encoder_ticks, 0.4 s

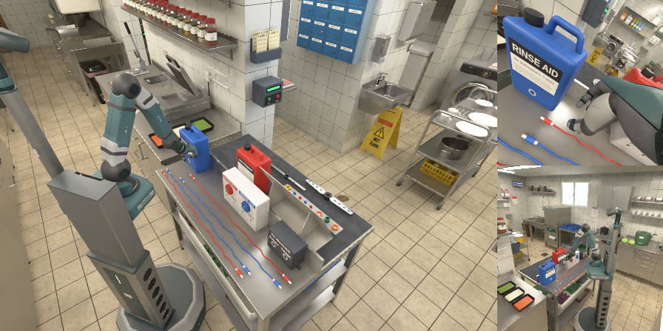R joints 15 20 144 -22 22, 464 -81 191, 11 20 -97, 84 -54 -2, 17, tips 15 25 124, 15 69 125, 6 43 74. Torso joints 812. Base. Camera -549 -802 1138, 72 26 -64, 34 -94 1
2219,2275,3682,1800,2300,17,15,25,124,15,69,125,6,43,74,812,0,0,2048

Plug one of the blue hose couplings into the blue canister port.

2188,2512,3704,1470,2452,16,15,25,124,15,69,125,6,43,73,812,0,0,2048
